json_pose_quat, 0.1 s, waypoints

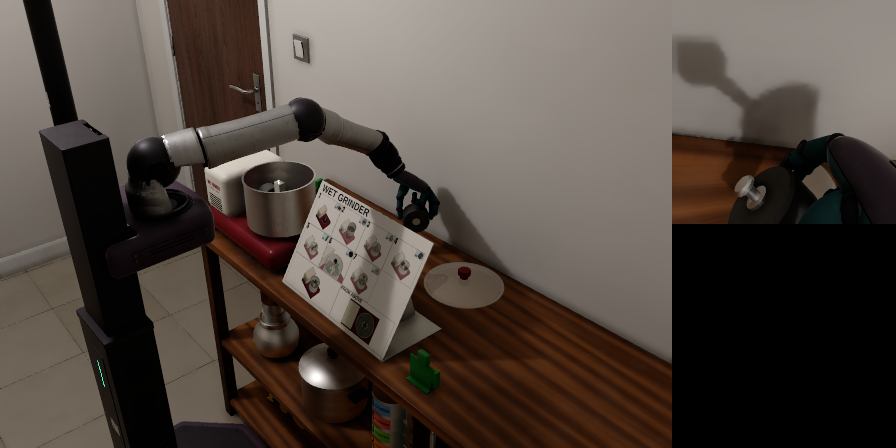R 751 -129 118, -17 -20 -97, 77 -64 0, 70, tips 16 5 125, 24 90 126, 7 90 125, -10 42 56, -22 42 51. Base. Camera -466 -1304 1054, 54 68 -50, 77 -63 -3
{"arm": {"position": [0.751, -0.129, 0.118], "rotation": [0.053, 0.897, 0.422, -0.119], "gripper": 0.070, "thumb": [0.016, 0.005, 0.125], "index": [0.024, 0.090, 0.126], "middle": [0.007, 0.090, 0.125], "ring": [-0.010, 0.042, 0.056], "little": [-0.022, 0.042, 0.051]}, "base": [0.000, 0.000, 0.000]}

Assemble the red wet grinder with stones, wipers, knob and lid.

{"arm": {"position": [0.710, -0.093, 0.159], "rotation": [0.059, 0.873, 0.469, -0.116], "gripper": 0.055, "thumb": [0.016, 0.029, 0.123], "index": [0.023, 0.077, 0.126], "middle": [0.006, 0.079, 0.124], "ring": [-0.010, 0.044, 0.055], "little": [-0.021, 0.041, 0.052]}, "base": [0.000, 0.001, 0.000]}
